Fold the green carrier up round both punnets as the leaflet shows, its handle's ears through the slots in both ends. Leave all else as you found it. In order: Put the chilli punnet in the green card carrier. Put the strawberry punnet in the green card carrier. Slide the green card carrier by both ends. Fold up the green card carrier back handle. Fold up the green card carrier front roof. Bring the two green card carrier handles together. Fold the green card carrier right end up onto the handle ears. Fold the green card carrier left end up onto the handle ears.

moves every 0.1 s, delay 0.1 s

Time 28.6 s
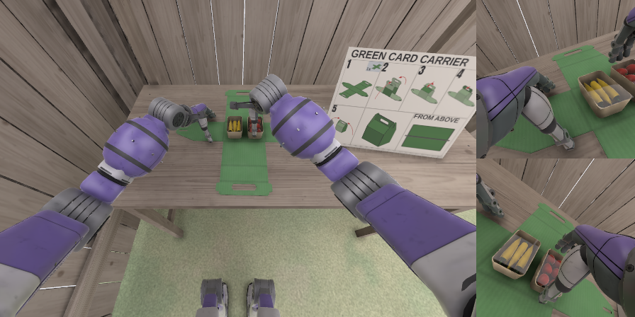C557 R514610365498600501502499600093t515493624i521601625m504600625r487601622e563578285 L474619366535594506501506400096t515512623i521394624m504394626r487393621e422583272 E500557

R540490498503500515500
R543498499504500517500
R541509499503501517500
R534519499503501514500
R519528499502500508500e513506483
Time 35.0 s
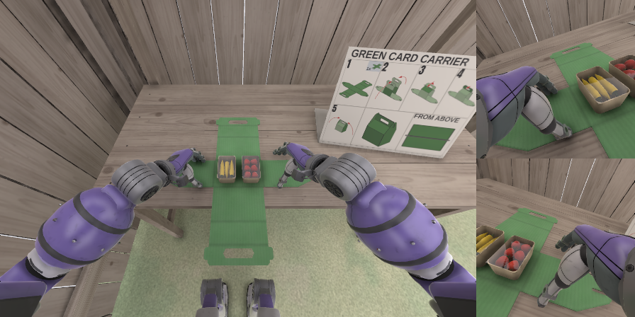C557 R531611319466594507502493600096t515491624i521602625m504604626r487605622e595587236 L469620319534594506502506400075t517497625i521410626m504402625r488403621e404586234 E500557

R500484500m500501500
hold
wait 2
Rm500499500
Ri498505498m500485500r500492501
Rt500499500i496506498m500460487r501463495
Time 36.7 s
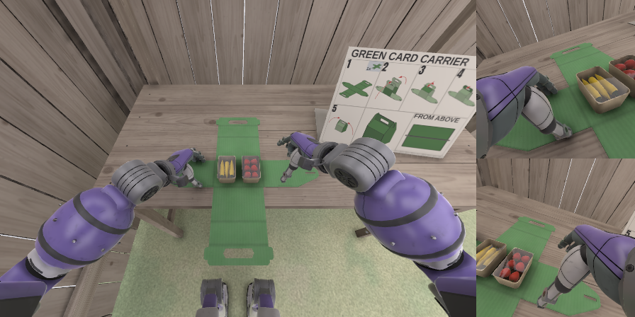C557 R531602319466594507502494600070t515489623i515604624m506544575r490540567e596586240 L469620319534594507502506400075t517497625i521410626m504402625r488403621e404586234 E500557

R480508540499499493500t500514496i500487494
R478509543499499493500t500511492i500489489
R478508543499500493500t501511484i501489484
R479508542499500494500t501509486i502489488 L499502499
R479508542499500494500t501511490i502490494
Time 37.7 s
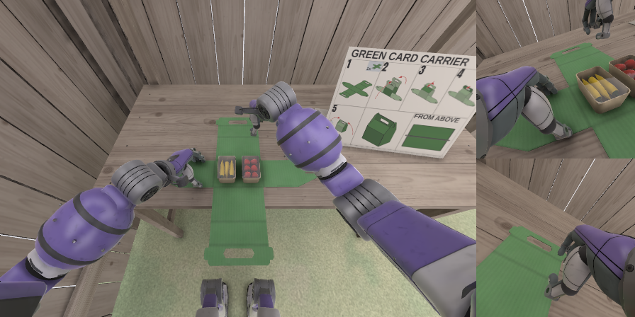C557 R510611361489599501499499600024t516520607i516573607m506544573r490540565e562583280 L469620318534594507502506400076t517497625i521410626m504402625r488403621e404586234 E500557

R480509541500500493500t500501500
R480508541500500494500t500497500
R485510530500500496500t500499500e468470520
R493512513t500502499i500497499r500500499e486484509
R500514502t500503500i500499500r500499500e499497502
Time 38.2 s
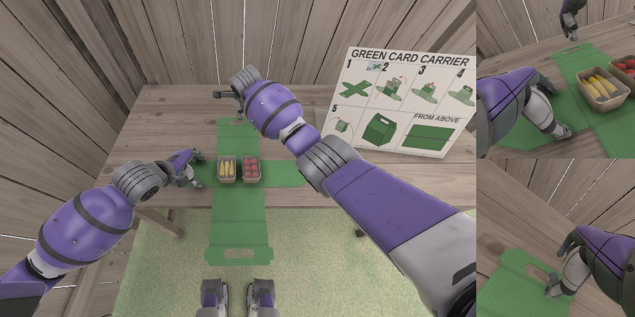C557 R500616382500600499498501600022t517520606i517571607m506544574r490540566e541568295 L469620318534594506502506400076t517497625i521410626m504402625r488403621e404586234 E500557

R501515500i500498500r500500499e501502500 L500503499
R500514500i500501501r500500501e500501500
R500514500e499500500
R500509500e499499500 L500502499
R500505500
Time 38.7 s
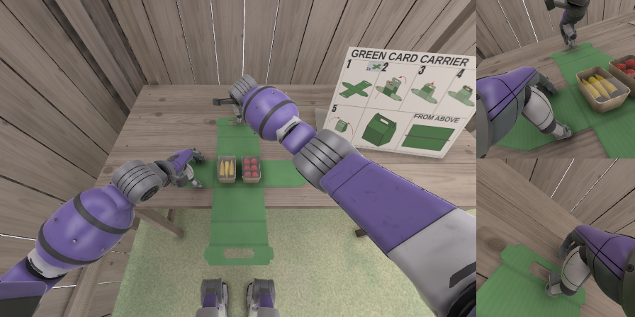C557 R500623383500600500499500600018t517524606i517570608m506544574r490540566e541566295 L469621319534594506502506400076t517497625i521410626m504402625r488403621e404586234 E500557

R500501500
hold
hold
R500502500
R500506500
R500506500
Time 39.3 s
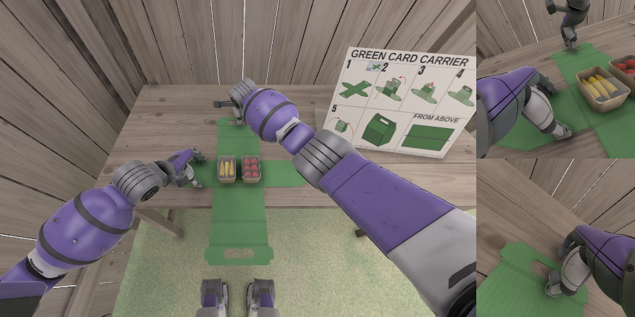C557 R500625383500600500499500600019t517524606i517570608m506544574r490540566e540567295 L469621319534594506502506400076t517497625i521410626m504402625r488403621e404586234 E500557

R500504500
hold
L500503499
R499502500
Rt501500500
Rt501505500i500496500
L500502499
Ri501495500
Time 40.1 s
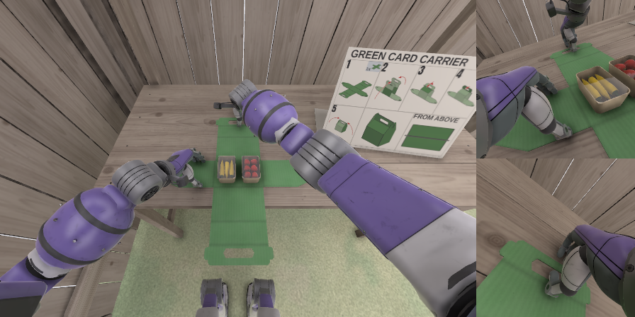C557 R500626383500600500499500600017t517524606i517569607m506544574r490540566e540566295 L469621319534594506502506400076t517497625i521410626m504402625r488403621e404586234 E500557

Ri500496501
Rt500502500i500496501
Ri500496500
Rt500503500i500495500
Rt500503500i500495500
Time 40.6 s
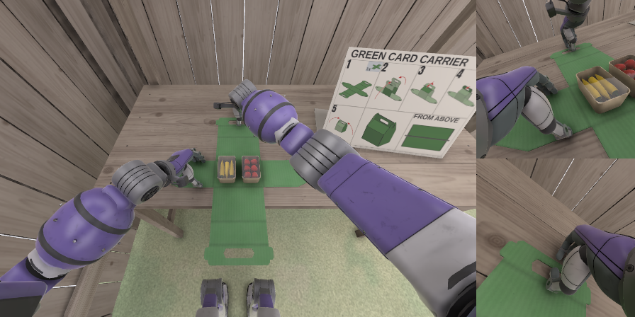C557 R500626383500600500499500600009t517529606i518563608m506544574r490540566e539566295 L469621319534594507502506400076t517497625i521410626m504402625r488403621e404586234 E500557

Rt500503500
R501503499t500503500i500496500 L500503499
Rt500498500i500496501
Rt500499500i500499500
R501503500t500502499i500498499r500500499
R500502499t501505498i501496498m500500497r500500497 L500502499
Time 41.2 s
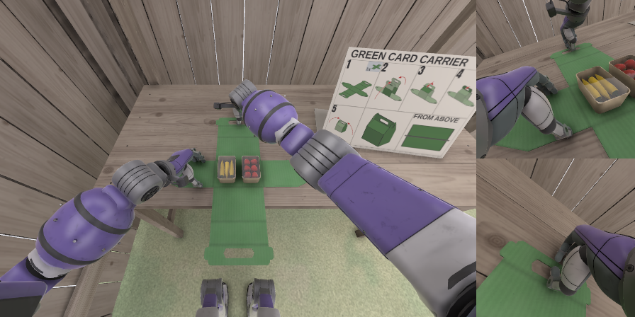C557 R500626383500600500499500600005t517531606i518558608m506544574r490540566e540567295 L469621319534594506502506400075t517497625i521410626m504402625r488403621e404586234 E500557

R500502499t501506497i501495497
Rm500500497r500500497
Rt501506497i501493497m500500497r500500497
Rm500500497r500500497
Rm500500497r500500497
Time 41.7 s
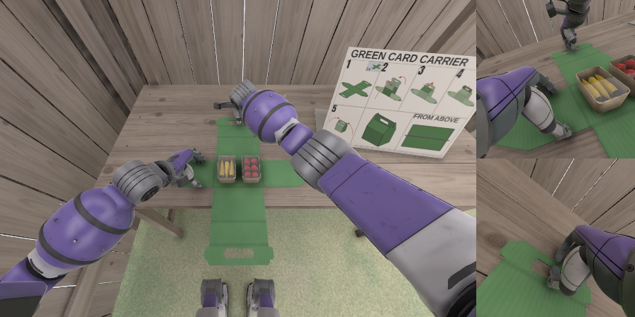C557 R500626383500600500499500600004t517533606i518559607m506544570r490540563e540567295 L469621319534594507502506400075t517497625i521410626m504402625r488403621e404586234 E500557

Rm500500497r500500497
R500500500 L500503499
R500497500502500500500m500500497r500501497
R500491499506500500500
R500482497511500500500 L500502499
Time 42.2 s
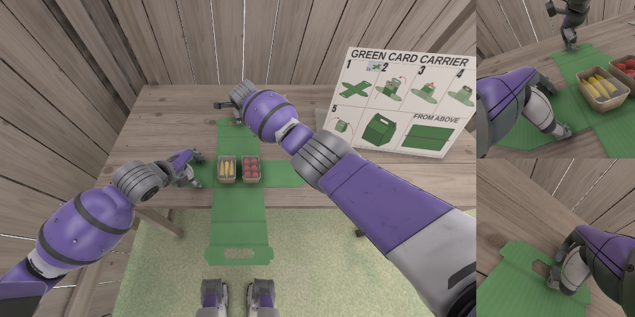C557 R500626383500600500499500600004t517532607i518559608m506544566r490540559e540567295 L469621319534594506502506400076t517497625i521410626m504402625r488403621e404586234 E500557

R500474495516500500500m500501498r500501499
R500470493518500500500
R500469490518500500500
R499469488518500500500r500501499
R499470486518500500500
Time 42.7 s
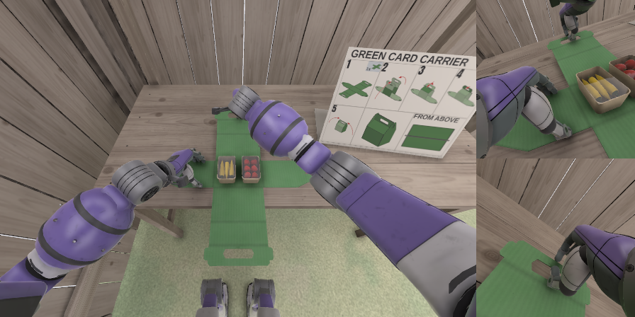C557 R500613382500597526499474597004t517532607i518559608m506545563r490542556e552576288 L469621318534594506502506400076t517497625i521410626m504402625r488403621e404586234 E500557

R499472484519500500500e517512485
R500474482518500500500e516511485
R500475481518500500500e513512484
R499476479518500500500e511512483
R499478477518500500500e510512482
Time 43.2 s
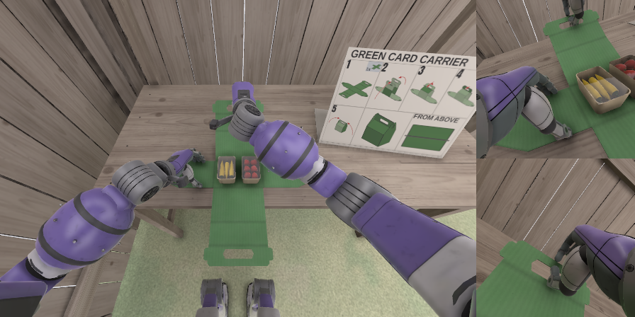C557 R500597374500582557499443582004t518532607i518559608m506545563r490543555e561583280 L469621318534594506502506400076t517497625i521410626m504402625r488403621e404586234 E500557

R499479475519500500500e509512482
R499482474519500500500e509511481 Lr500502501
R499484473518500500500t500506497e508510482
R499486472518500500500e508509482
R499488471519500500500e507509482 Lr500501500
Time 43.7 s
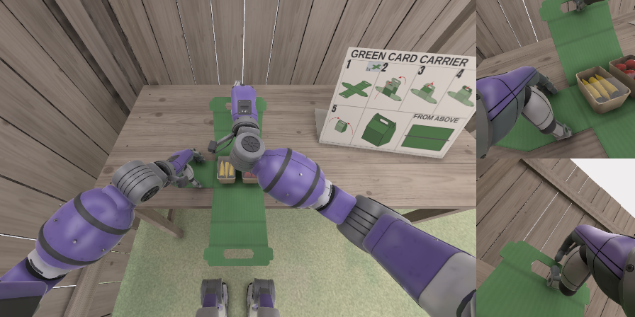C557 R500584362499558582499418558004t518532607i518559608m506545563r490543555e566589271 L469621318534594506502506400076t517497625i521410626m504402625r488404621e404586234 E500557

R500490470518500500500e507507484
R499492469518500500500
R499495470518500499500
R500497468519500499500i501494497
R499499476514500500500t500503498i501497498
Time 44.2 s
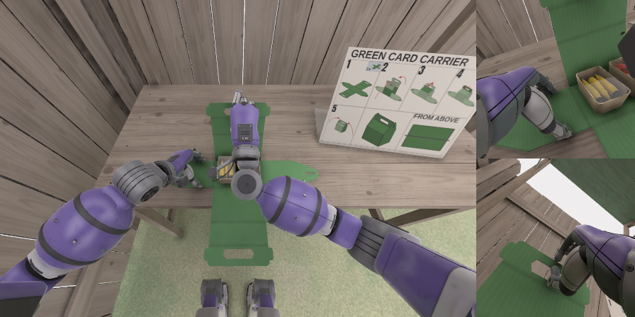C557 R500576345499523597500403523004t518533607i518559608m506545563r490543555e570592262 L469621318534594507502506400076t517497625i521410626m504403625r488404621e404586234 E500557

R499501490t500499500i500500501
Ri500501500
Rt500498500i500502500
Rt500495500i499506499m500499503r500499503
Rt500492500i499510499m500499507r500499505
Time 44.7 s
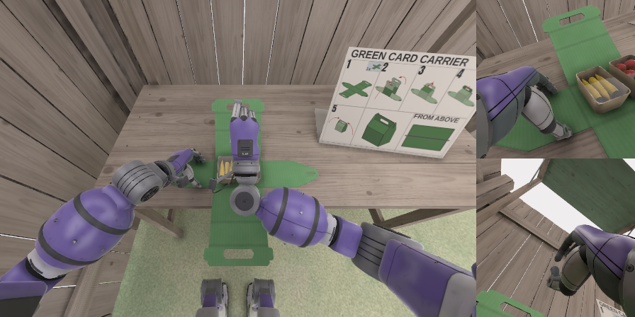C557 R500575339499511599500401511005t518532607i518559608m506545563r490543555e571593260 L469621318534594506502506400076t517497625i521410626m504403625r488404621e404586234 E500557

R500500500i499508500m500499509r500499505
Rr500499506
Rm500500505r500499505
Rr500499505
hold
